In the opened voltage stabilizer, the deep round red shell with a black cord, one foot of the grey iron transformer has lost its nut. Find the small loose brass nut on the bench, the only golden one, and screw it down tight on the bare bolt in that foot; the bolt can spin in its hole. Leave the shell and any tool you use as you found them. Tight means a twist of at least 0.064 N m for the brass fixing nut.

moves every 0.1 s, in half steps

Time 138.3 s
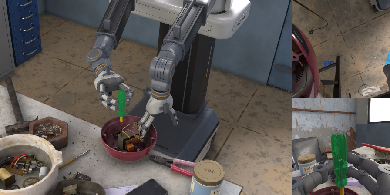C537 R492697505536499407407500464015t500483645i512515646m488515646e475692586 L524736522502600502583497556126t500575645i512429648m488428647e531674545

L506502496i500496499
L506504502m500498499
L506502504i500497499
L506500504
L508500502m500500501
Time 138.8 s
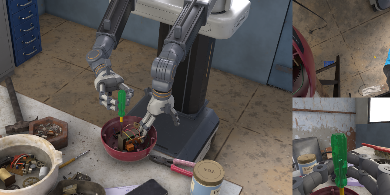C537 R492697505536499407407500464015t500483645i512515646m488515646e475692586 L525737522502600502583497556126t500575645i512424646m488425646e532674545

L510500500
L506498504m500502501
L498494510i500502501
L490498512i500502501m500503501
L488502508i500502501m500502501
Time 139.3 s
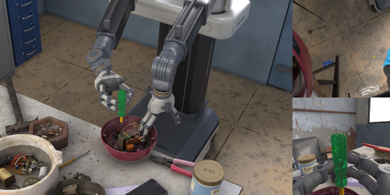C537 R492697505536499407407500464015t500483645i512515646m488515646e475692586 L525737523503600502583497556126t500576645i512424646m488426647e532674546

L490504500i500502501
L490502496i500502501
L490500494
L490500496i500501500
L496500494
